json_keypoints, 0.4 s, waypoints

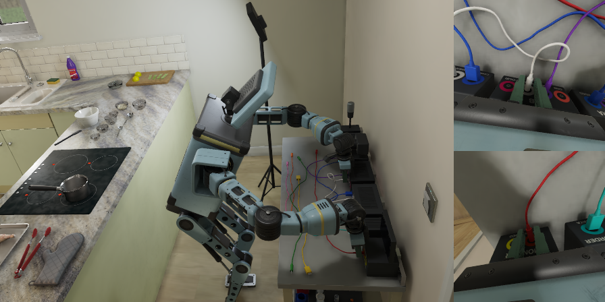R 618 -418 48, 14 0 -99, 0 100 0, 20. L 618 49 49, 5 0 -100, 0 100 0, 20. Base. Camera 412 -1521 1239, -19 83 -53, 98 14 -13
{"right": {"points": [601.2, -418.6, 166.9, 617.6, -438.2, 48.0, 617.4, -398.6, 48.0]}, "left": {"points": [611.5, 48.4, 168.6, 617.8, 68.4, 48.8, 617.8, 28.8, 48.7]}, "base": [0.0, 0.0, 0.000]}

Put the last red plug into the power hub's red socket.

{"right": {"points": [568.6, -420.4, 198.2, 581.9, -442.2, 79.2, 587.6, -403.0, 79.3]}, "left": {"points": [590.9, 75.7, 198.7, 595.7, 96.8, 79.0, 600.4, 57.5, 78.8]}, "base": [-0.2, 0.0, 0.000]}
